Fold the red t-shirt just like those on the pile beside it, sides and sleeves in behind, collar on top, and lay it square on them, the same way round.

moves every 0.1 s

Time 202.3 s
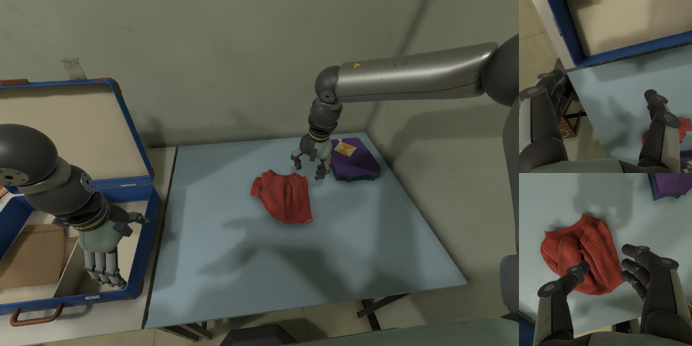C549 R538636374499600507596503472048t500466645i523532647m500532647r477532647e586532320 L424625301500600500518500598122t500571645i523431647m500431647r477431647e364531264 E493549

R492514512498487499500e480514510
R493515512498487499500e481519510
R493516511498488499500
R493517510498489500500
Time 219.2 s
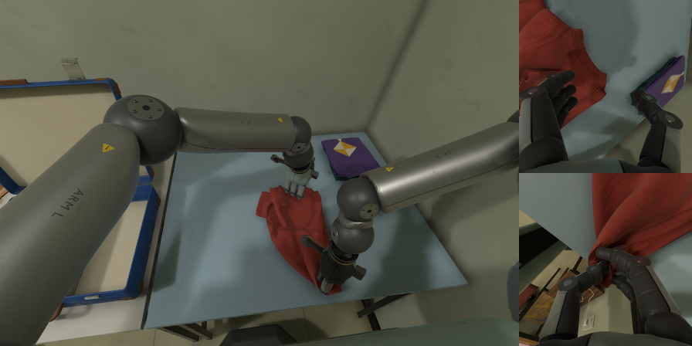C549 R543657292501599490556508582001t500498642i523496642m500516649r477505645e605551313 L536646370524590536550457575088t500553645i523447647m500448647r477448647e458551312 E493549

L509517501
L505519500e508522497
L503519499
L500512499
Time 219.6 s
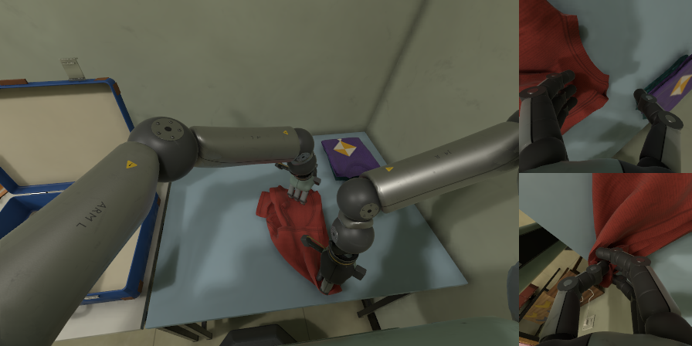C549 R543657292501599489556508582001t500498642i523496642m500516649r477505645e605551313 L540655370525590536550456575088t500554645i523447647m500448647r477447647e462559310 E493549

hold
hold
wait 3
L498499499
hold
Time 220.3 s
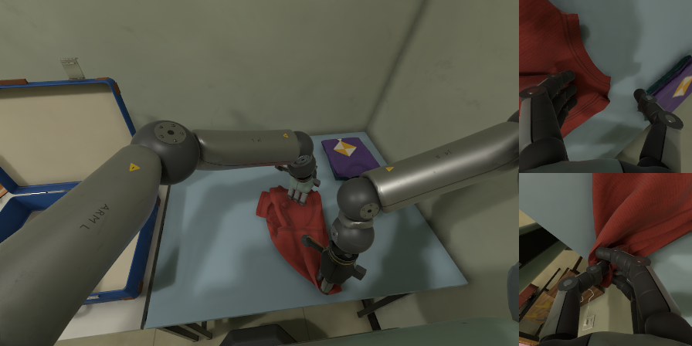C549 R543657292501599489556508582001t500498642i523496642m500516649r477505645e605551313 L539656370525590536550456574088t500554645i523447647m500448647r477447647e462560310 E493549

hold
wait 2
L499501498
L499502498
L499501499e500508499
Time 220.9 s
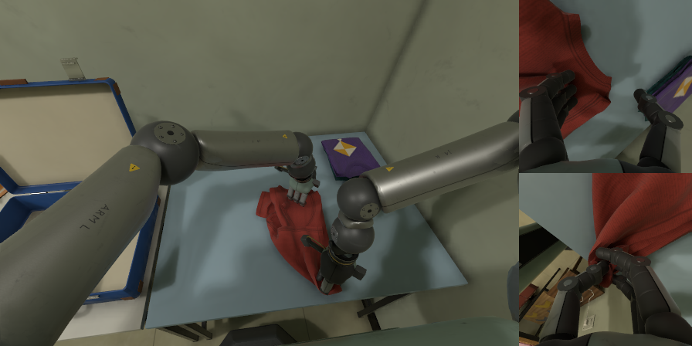C549 R543657292501599489556508582001t500498642i523496642m500516649r477505645e605551313 L539656370525590536550456574088t500554645i523447647m500448647r477448647e462560310 E493549

L497500502e498508499
L494501504501499500500e499507500
L492500506501498500500e498505500
L492500507
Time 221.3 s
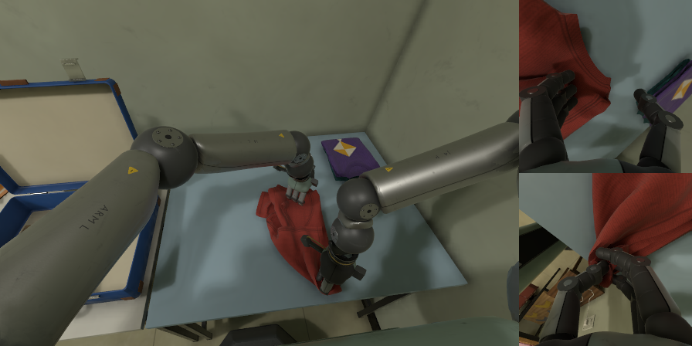C549 R543658292501599490556508582001t500498642i523496642m500516649r477505645e605551313 L538657372524590537549456575088t500554645i523447647m500448647r477448647e460563311 E493549

L491500508500498500500
L491500508m500499499
R499499500 L491500508501498500500
R498499500 L490500509501498500500
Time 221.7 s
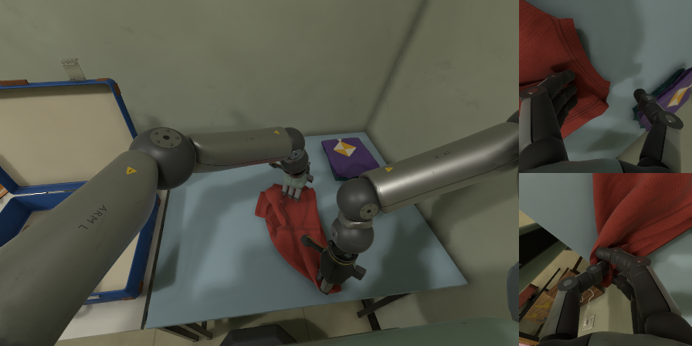C549 R543658292501599490556508582001t500498642i523496642m500516649r477505645e605551313 L534657376523590537547456577088t500553645i523447647m500448646r477448647e460563311 E493549

R498500501 L490500509501498500500m500499500
R498500501 L490500509501498500500
R497499501 L489500510501498500500
R497499501 L488500510501497500500r500501500
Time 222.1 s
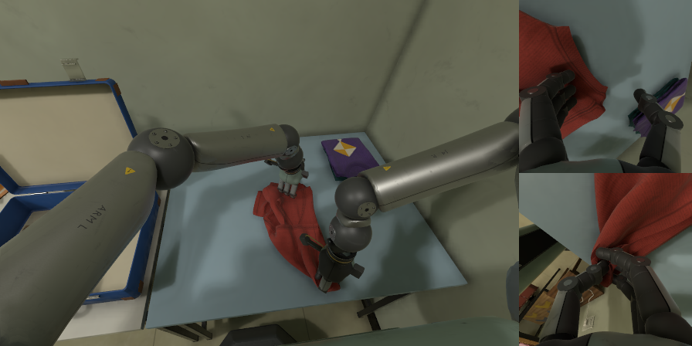C549 R542658293501599490556508582000t500498642i523496642m500516649r477505645e604551314 L530657380522590538545456578089t500553645i523447647m500447646r477447646e459563311 E493549

R497500501i500499500 L487500510
R497500501 L488500510501498500500
R497500502 L488500510501498500500m500501501
R498500502501500499500 L489499508501498500500
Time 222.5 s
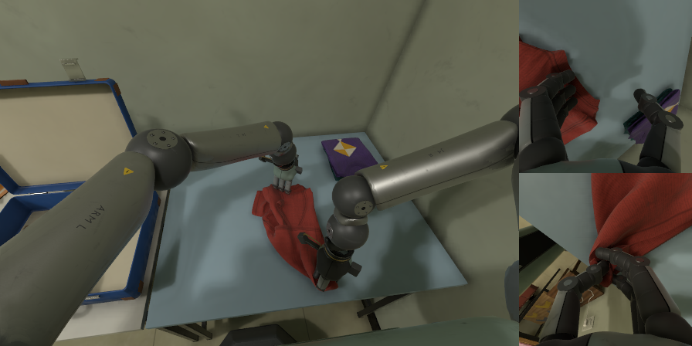C549 R541658294501599489556508582000t500498642i523496642m500516649r477505645e603551314 L526657385521590539542456579089t500553645i523447647m500447646r477448646e458564311 E493549

R498499502 L489498507501498500500
R497499502 L490498507500498500500
R497500502 L490499507
R497500501 L490499506500499500500
